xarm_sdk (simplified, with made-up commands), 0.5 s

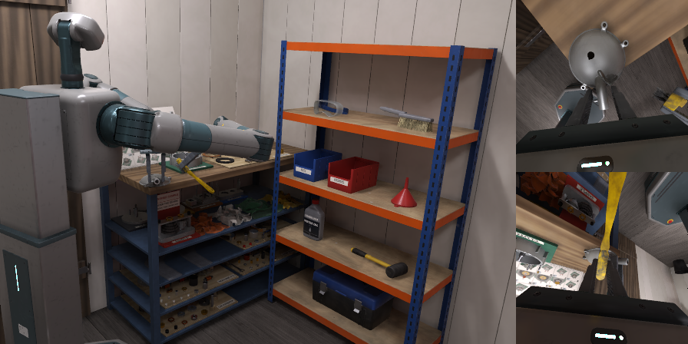R 608 29 961, -16 69 -71, -97 -23 0, 21. L 527 113 899, 0 0 -100, 73 -68 0, 46. Base. Camera -822 -1152 1470, 84 47 -28, 50 -86 4
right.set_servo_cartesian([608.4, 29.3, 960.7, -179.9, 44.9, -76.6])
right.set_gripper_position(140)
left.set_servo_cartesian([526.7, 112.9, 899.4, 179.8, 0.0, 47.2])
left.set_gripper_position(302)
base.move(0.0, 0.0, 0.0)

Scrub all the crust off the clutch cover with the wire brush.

right.set_servo_cartesian([606.4, 30.1, 958.8, -176.8, 45.4, -73.6])
right.set_gripper_position(2)
left.set_servo_cartesian([534.0, 134.1, 932.8, 167.8, -4.2, 21.8])
left.set_gripper_position(382)
base.move(0.2, 0.0, 0.0)
